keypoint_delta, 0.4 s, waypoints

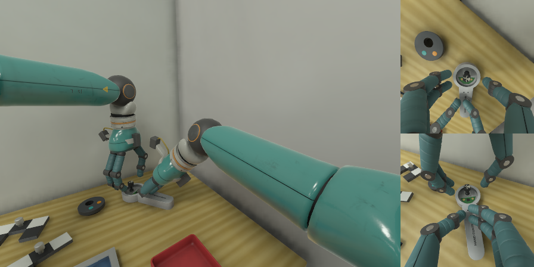R -135 265 386, -63 70 33, 45 -1 89, 3, tips 0 -11 145, 12 9 146, -12 9 147. L -192 255 419, 0 100 0, 38 1 93, 56, tips 0 37 146, 12 -36 147, -12 -36 147. Base. Camera 1090, 0 29 96, 100 0 0

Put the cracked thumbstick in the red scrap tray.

R500512501498502489506502505t500500500i500499500m500518505 L500512502493501484506501514t500491500i500508500m500508500 B500500500
